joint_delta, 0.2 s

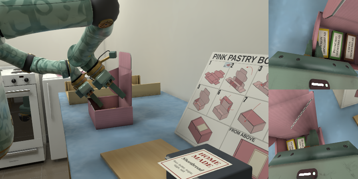R joints 107 12 -117 106 81 -96 148, 530 -55 114, 65 -17 -74, -24 -97 1, 0. L joints 63 42 -79 116 55 -85 88, 514 135 42, 58 -14 -80, -23 -97 0, 9. Torso joints 337. Base. Camera 122 -868 317, 49 85 -20, 86 -50 -4

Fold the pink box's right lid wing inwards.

R480490505450481525461500 L500503501502500510492491 B500500500
